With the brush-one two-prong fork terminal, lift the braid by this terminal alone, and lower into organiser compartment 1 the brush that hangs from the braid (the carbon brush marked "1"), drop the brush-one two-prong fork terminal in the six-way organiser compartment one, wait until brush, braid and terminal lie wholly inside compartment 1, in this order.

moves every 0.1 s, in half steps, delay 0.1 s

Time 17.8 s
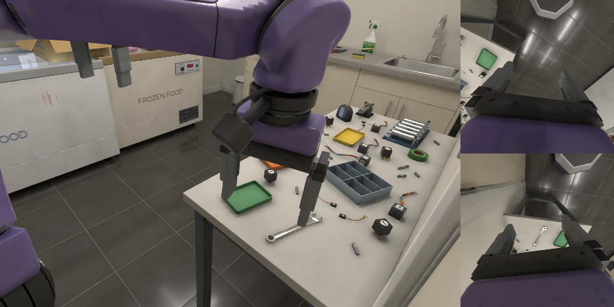C531 R513560318500600500411500545094e429506313 L437543388500600500410500545094e360519379

hold
B503500502
B510500509
B520500519
B531501529
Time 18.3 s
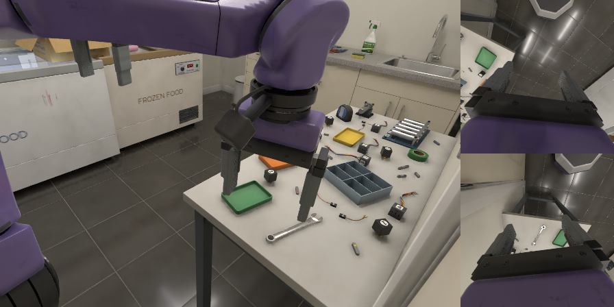C531 R514560322500600501410500543094e430506315 L437542390500600500410500543094e360519381

R502502512 L501504510 B541501537
B550502544
B557502550
L498500504 B563503556
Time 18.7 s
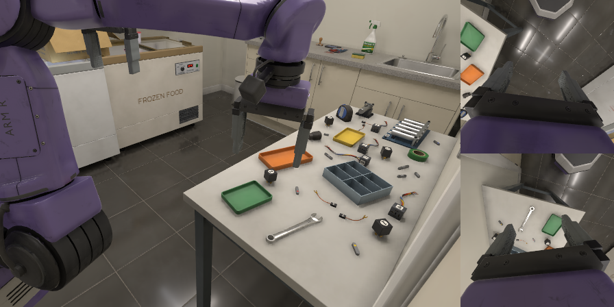C531 R518560355500600501406500533094e435506335 L434543414500600500406500533094e358519393

B567504559
B570504562
B571504561
B570504561
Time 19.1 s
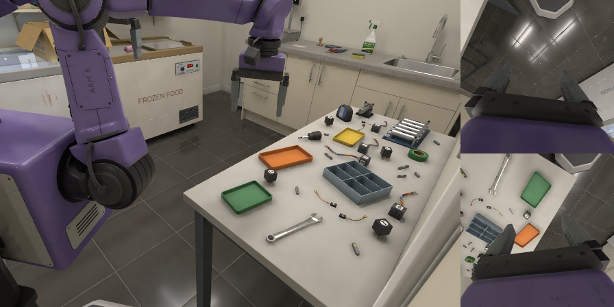C531 R517560405500600500401500516094e439506371 L424543449500600500401500516094e353519415

R497498500 B568504560
B564504556
B559503551
B552503545
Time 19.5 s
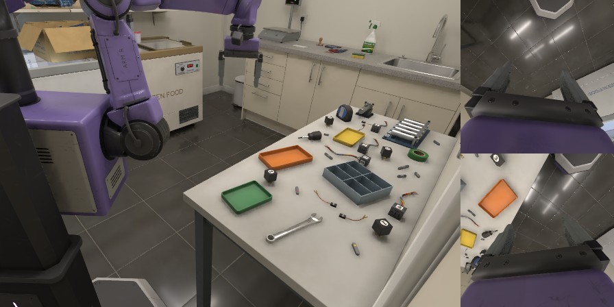C531 R508560455500600500400500499094e436506407 L408543482500600500400500499094e345519436

R500498494 B544502538
B534502530
B524501520
B514501511
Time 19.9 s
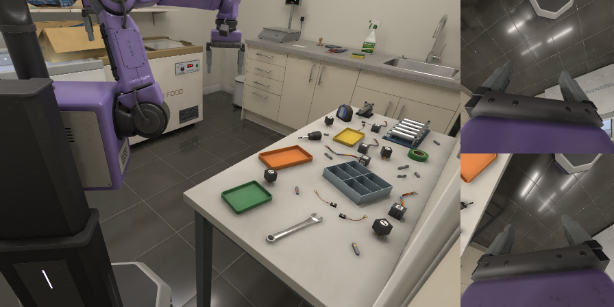C531 R497560484500600500401500488094e431506431 L396543501500600500401500488094e337519449

R504498492 L505498493 B506501501
L505498493 B503501494
B506501486
B510500477
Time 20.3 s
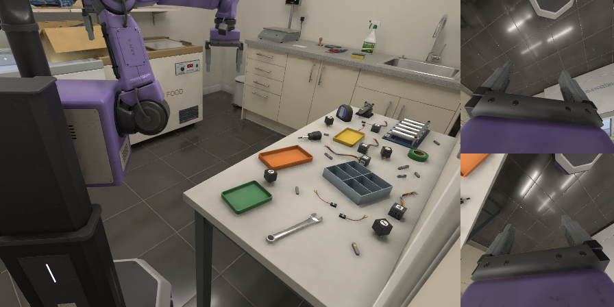C531 R498560486500600500401500488094e430506436 L396543502500600500401500488094e336519452

R500502503 B515500466
L501502504 B519500457
B523500449
B525499440
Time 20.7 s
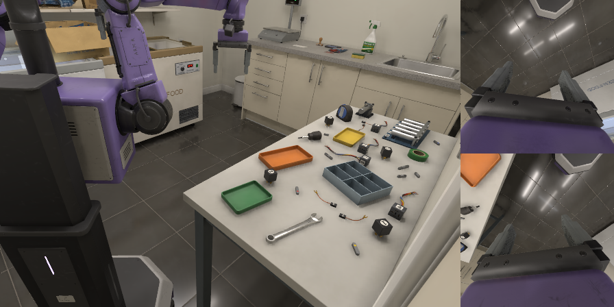C531 R505560482500600500400500498094e433506438 L405543508500600500400500498094e340519462

R502500499 L503500500 B528499432
B531498426
B534498421
B536497416
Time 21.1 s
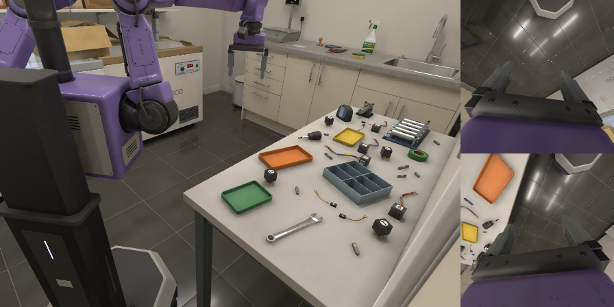C531 R518560470500600500401500516094e439506441 L426543515500600500401500516094e352519481

B537497414
R502500499 B538497411
B539496410
B540496409
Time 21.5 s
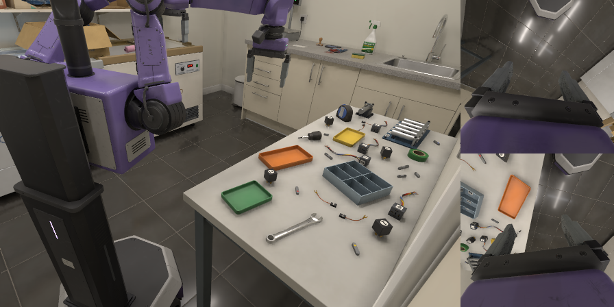C531 R532560453500600500408500539094e448506443 L453543519500600500408500539094e373519503

B540496411
B539496414
B538496416
B536496421
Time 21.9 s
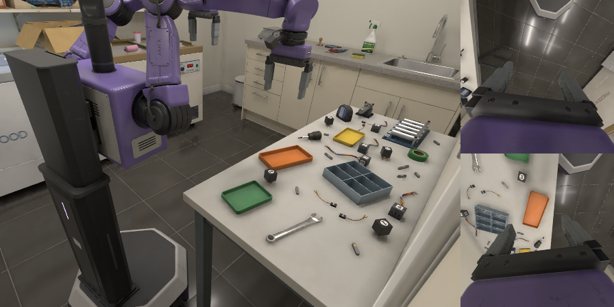C531 R542560432500600500421500561094e458506444 L482543516500600500421500561094e400519520

B534497426
B532497431
B530497436
B527498443
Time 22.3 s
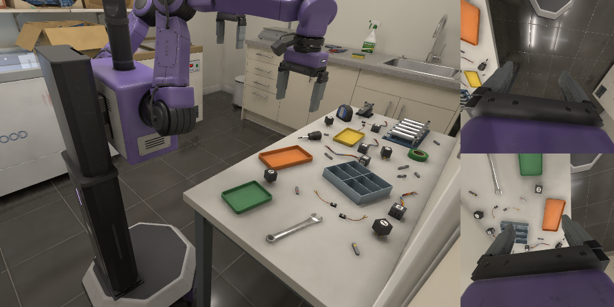C531 R546560412500600500436500577094e466506442 L505543507500600500436500577094e427519529

B523498452
R498500501 B520498458
L496498501 B516498464
B512499474
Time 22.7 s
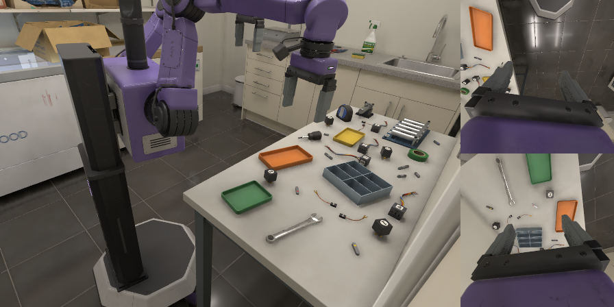C531 R546560399500600500448500585094e472506440 L519543499500600500448500585094e447519532

R498498501 B508499483
R498498504 L497498503 B504499490
hold
hold
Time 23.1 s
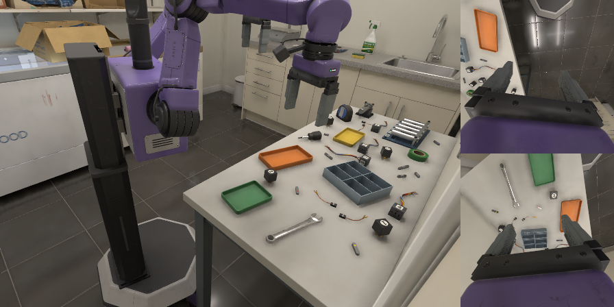C531 R546560396500600500451500587094e474506439 L523543496500600500451500587094e454519533

hold
hold
R502500499
hold
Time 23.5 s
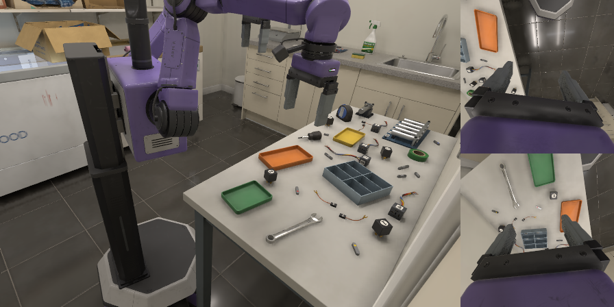C531 R546560396500600500451500587094e474506439 L523543496500600500451500587094e454519533

hold
hold
hold
R503502500500500500495 B500500500
R515510496
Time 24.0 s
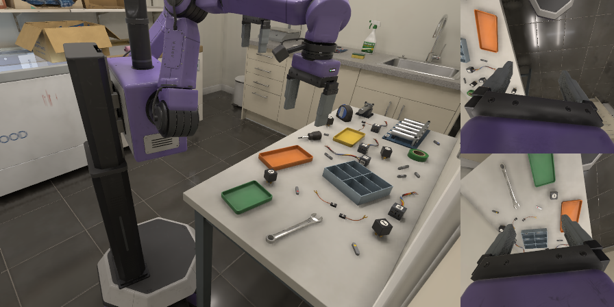C531 R546560395500600500451500587094e474506439 L523543496500600500451500587094e454519532

R532522489500498500489
R556538479500496500500
R575554471500494500490e577506474
R591564465500494500500e602520482
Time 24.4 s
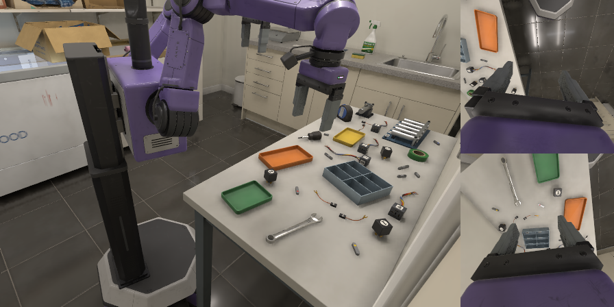C531 R552564393500600501450499587070e478506437 L523543496500600500451500587094e454519533

R601572462500494500489e613530478
R606574461499494498500e612536468
R606576461499494498489e606540458
R606576461500494497500e599546453
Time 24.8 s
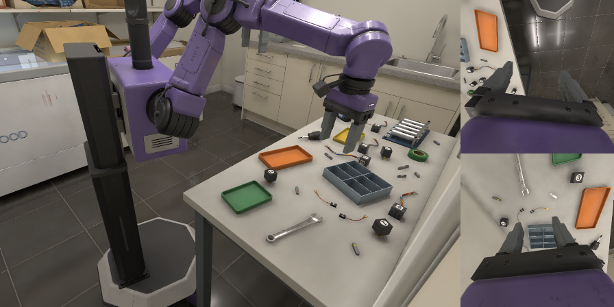C531 R568576387499600501447499585048e496510432 L523543496500600500451500587094e454519533

R604578462500494497489
R602582463499492498500
R595586464499492498491
R576594472
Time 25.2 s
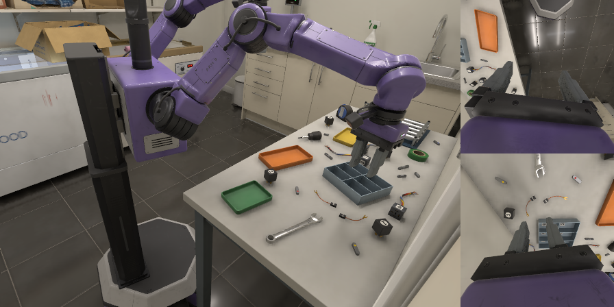C531 R586589381499600501444499583028e513518423 L523543496500600500451500587094e454519533

R553596479500494497496
R528586490
R513566497499496496500
R503538500
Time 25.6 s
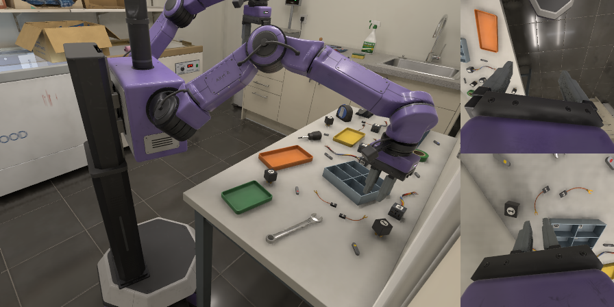C531 R594605377499600501441499581024e523528417 L523543496500600500451500587094e454519533

R501518502e506508508
Re504504507
R500500500500500500500
hold
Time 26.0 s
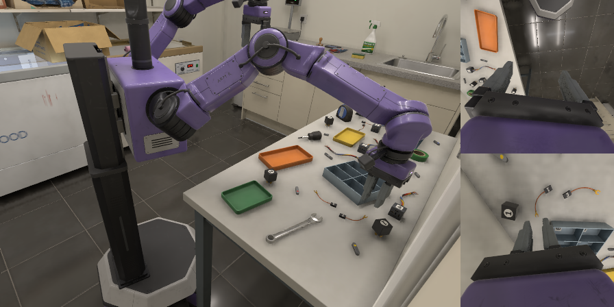C531 R595608377500600500441500581024e525530418 L523543496500600500451500587094e454519532

hold
R500514500
R503530500
R504548502
R504556502
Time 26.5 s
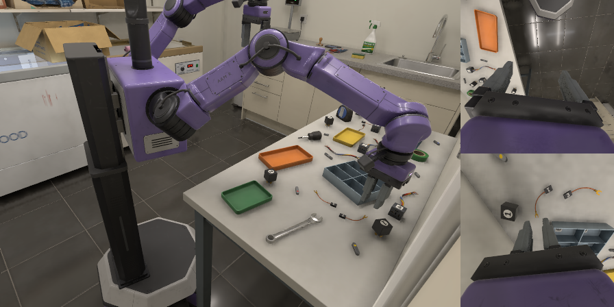C531 R595610377500600500441500581024e526531418 L523543496500600500451500587094e454519532

R503552503
R501542502
R500528500
R500522500
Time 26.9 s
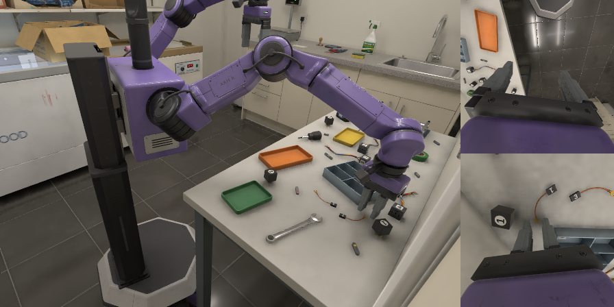C531 R595619378500600500441500581024e528534418 L523543496500600500451500587094e454519532

hold
hold
hold
hold
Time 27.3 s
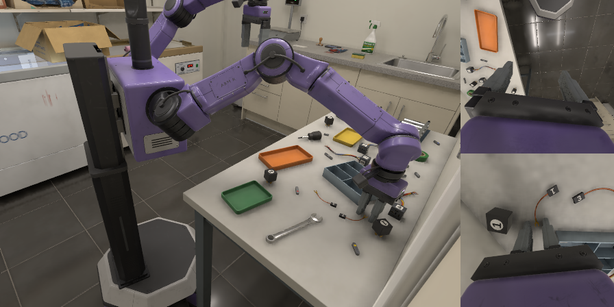C531 R595621378500600500441500581024e529535417 L523543496500600500451500587094e454519532

R500502500500500500497
hold
hold
R500502500500500500497
hold
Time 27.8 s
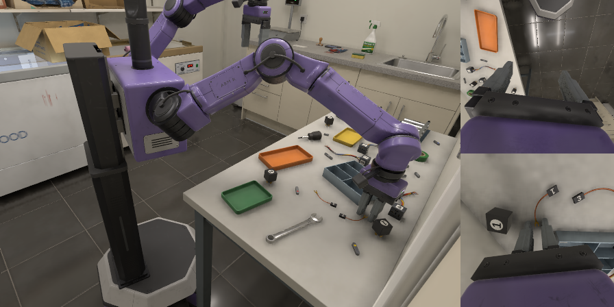C531 R595621378500600500441500581017e529535417 L523543496500600500451500587094e454519532

R500502500500500500497
hold
R500502500500500500497
hold
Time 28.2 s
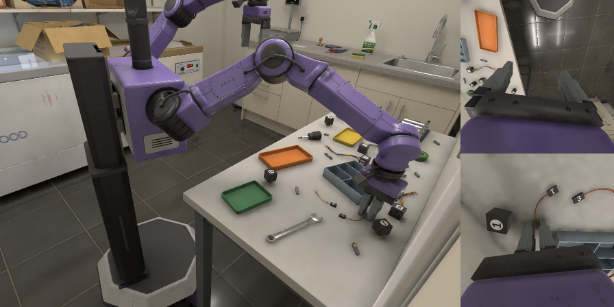C531 R595621378500600500441500581014e529535418 L523543496500600500451500587094e454519532

R500502500500500500497
hold
R500502500500500500497
R500498500
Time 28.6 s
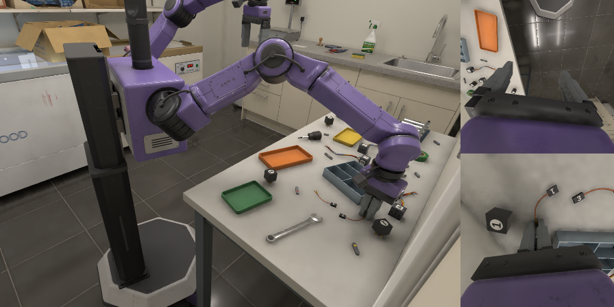C531 R595621378500600500441500581008e529535418 L523543496500600500451500587094e454519532

R500490500
R500472500500498500500
R500448500500496500500e488482505
R500424503500490500500e483476504
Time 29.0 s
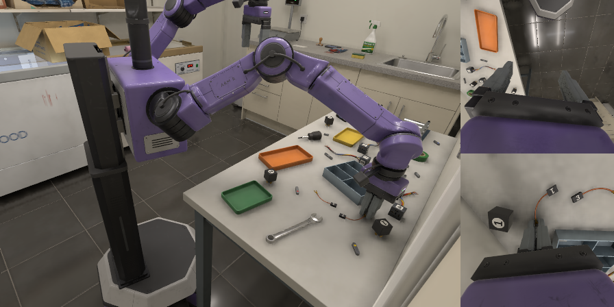C531 R595619378500600500441500580007e528534418 L523543496500600500451500587094e454519532

R500410506500482500500
R501404510500472500500
R502406514500464500500
R503412526500460500500
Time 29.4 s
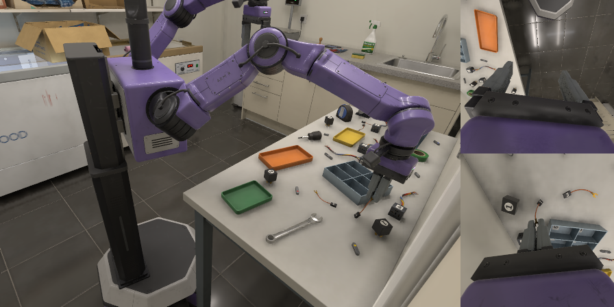C531 R596604379500600500432500573007e525529418 L523543496500600500451500587094e454519532

R507422539500456500500
R507436555500452500500
R509450566498452501500
R509464576498452501500e489490527
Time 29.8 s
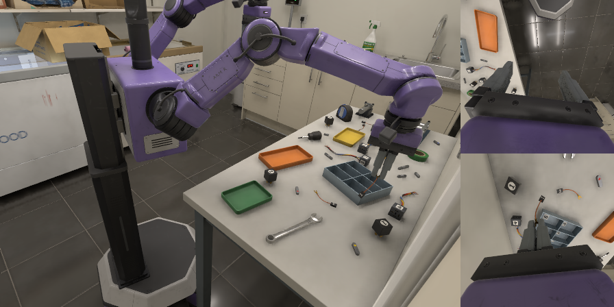C531 R597592385500600500415500553007e520525418 L523543496500600500451500587094e454519532

R512476582500452500500e493496532
R513486586501452502500e496498532
R512494589501450502500e496500529
R512498589501452502500
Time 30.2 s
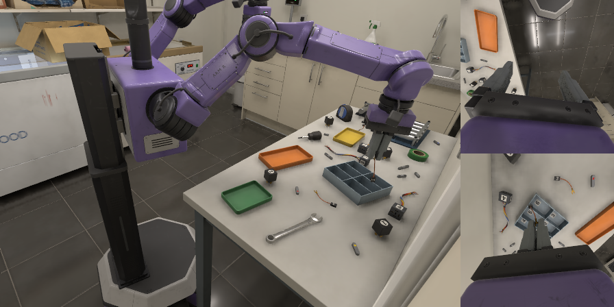C531 R599587399500600500404500527007e519523423 L523543496500600500451500587094e454519532

R511500590500452500500
R512502592500452500500
R512504592500452500500
R511512588500452500500
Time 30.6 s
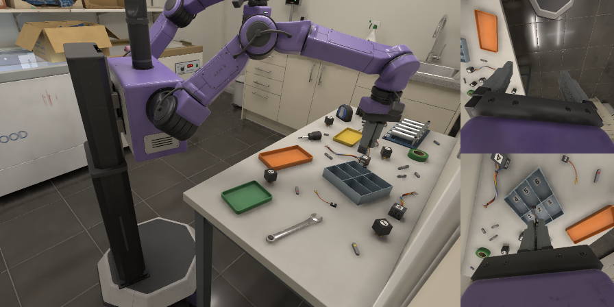C531 R601587414500600500400500499007e518524427 L523543496500600500451500587094e454519532

R512518582502452499500
R511526572502456499500
R508532556501462502500
R505530540500470500500
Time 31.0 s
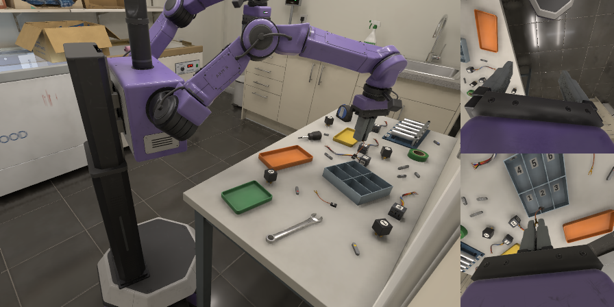C531 R603591428500600500404500472007e519525431 L523543496500600500451500587094e454519532

R503524526500478500500e504512515
R502516514e502508512
Re501504507
R501502502502498499500
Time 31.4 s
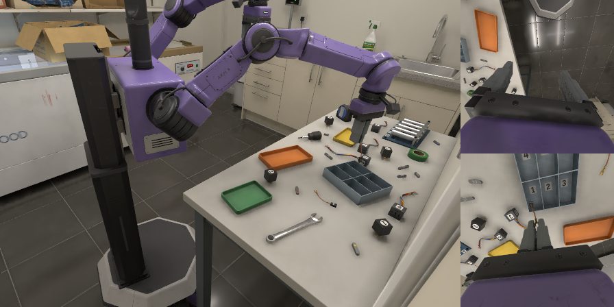C531 R603595432500600500408499460007e520528434 L523543496500600500452500587094e454519532

R500500500
hold
hold
hold
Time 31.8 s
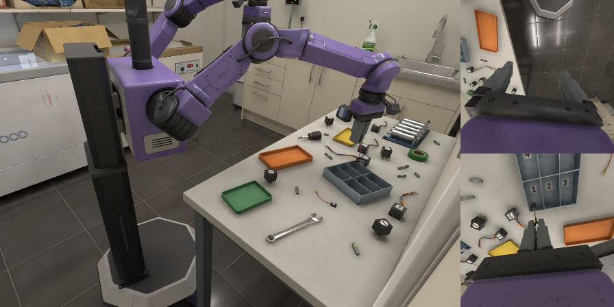C531 R603595432500600500408500460007e520528434 L523543496500600500451500587094e454519532

hold
hold
hold
hold
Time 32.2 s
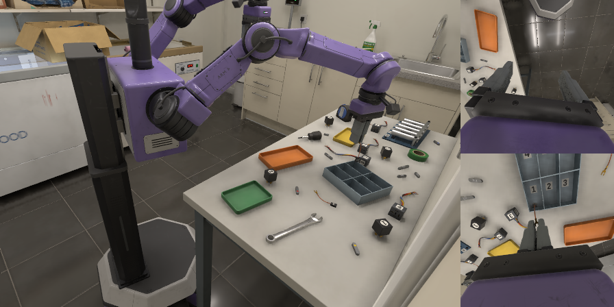C531 R603595432500600500408500460007e520528434 L523543496500600500451500587094e454519532

hold
R500508497
R502518496
R502534496
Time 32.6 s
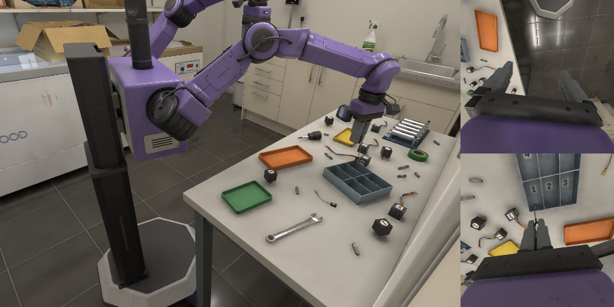C531 R603595432500600500408500460007e520528434 L523543496500600500451500587094e454519532

R502544499
R502546499
R502542496500498500500
R506530485
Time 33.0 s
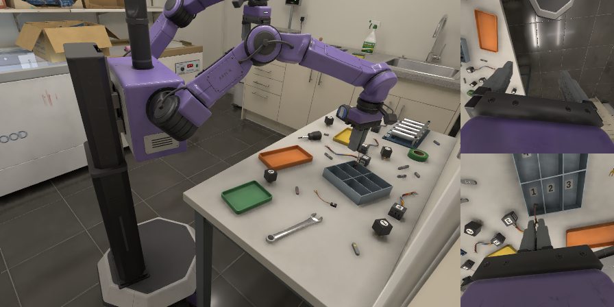C531 R604602432500600500408500460007e521529434 L523543496500600500451500587094e454519532

R512518471
R516512460
R519516458
R512528471
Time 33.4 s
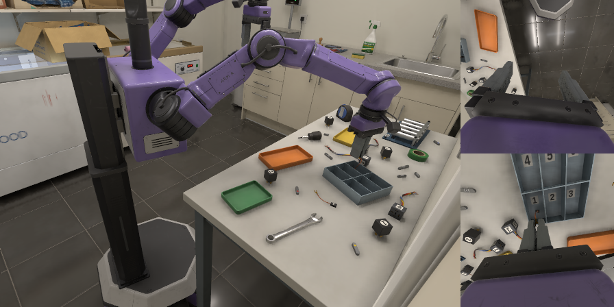C531 R606606427500600500409500459007e524531432 L523543496500600500451500587094e454519533

R505540488e512520505
R498546501e509516514
R496544508
R497532505
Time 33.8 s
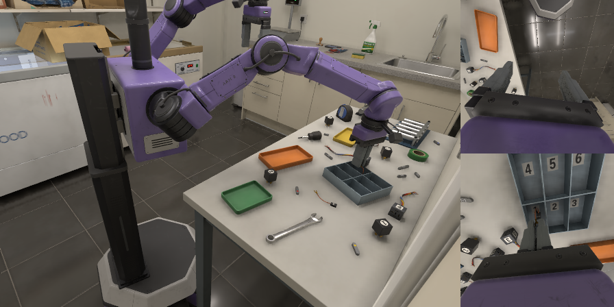C531 R607612425500600500409500459007e526534431 L523543496500600500451500587094e454519532

hold
hold
hold
hold
R498500501500500500506
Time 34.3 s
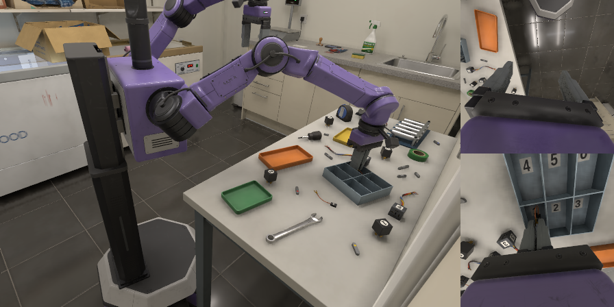C531 R606616425500600500409500459007e527535432 L523543496500600500451500587094e454519532

hold
hold
hold
R500492500
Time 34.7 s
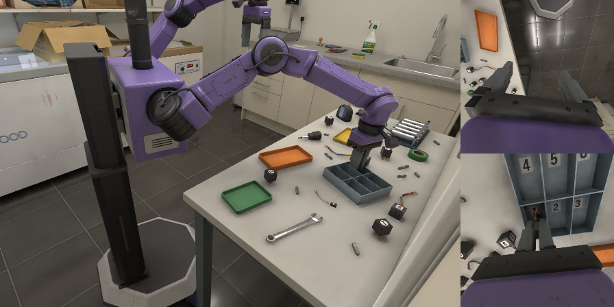C531 R606616425500600500409500459013e527535432 L523543496500600500451500587094e454519532

R500480500
R500460500
R500440500
R497418500
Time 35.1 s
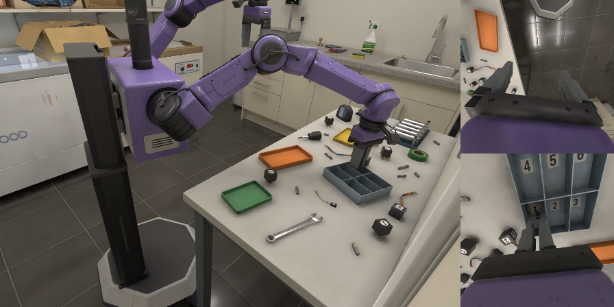C531 R606612425500600500409500459013e526534432 L523543496500600500451500587094e454519532

R490402501
R479396500498500501527
R467398499e460456499
R461408497498500501540e457456502
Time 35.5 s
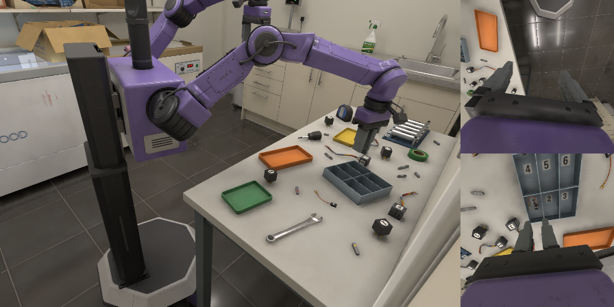C531 R604596425500600500409500459037e522529430 L523543496500600500451500587094e454519532

R461424497500500500530e459458504
R465444498500500500533
R472464498
R483478499
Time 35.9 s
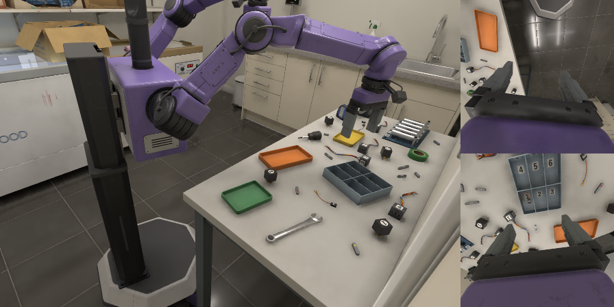C531 R598583425500600500409500459094e515521431 L523543496500600500451500587094e454519533

R492490499
R497496500
hold
hold
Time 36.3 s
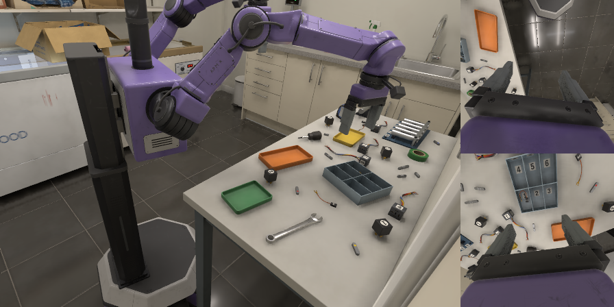C531 R597582425500600500409500459094e513520431 L523543496500600500451500587094e454519533

hold
hold
hold
hold
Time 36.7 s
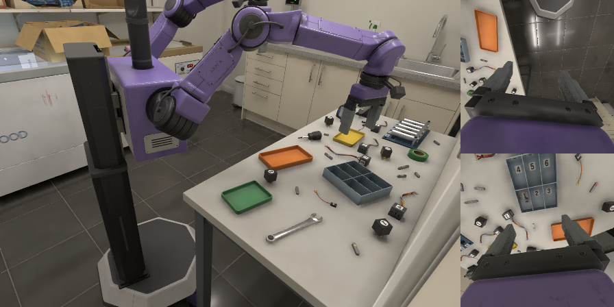C531 R597582425500600500409500459094e513520431 L523543496500600500451500587094e454519533

hold
hold
hold
hold
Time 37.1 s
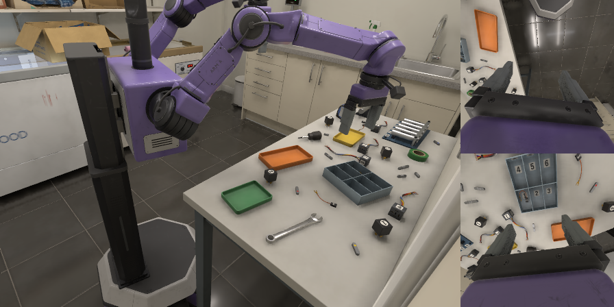C531 R597582425500600500409500459094e513520431 L523543496500600500451500587094e454519533

hold
hold
hold
hold
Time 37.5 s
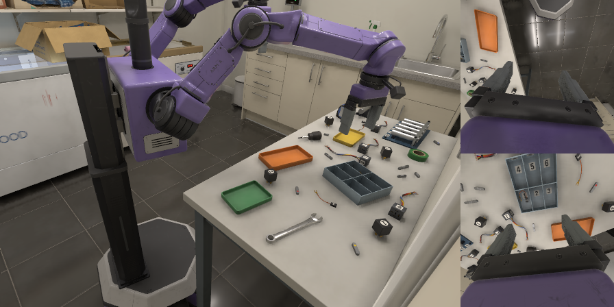C531 R597582425500600500409500459094e513520431 L523543496500600500451500587094e454519533

hold
hold
hold
hold
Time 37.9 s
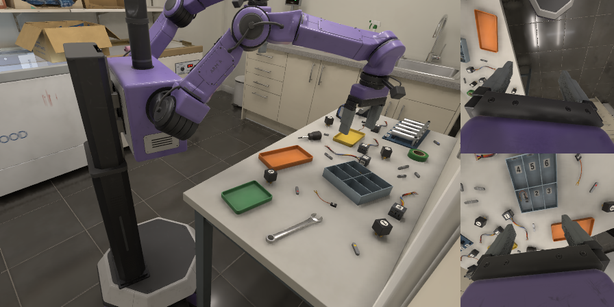C531 R597582425500600500409500459094e513520431 L523543496500600500451500587094e454519533

done
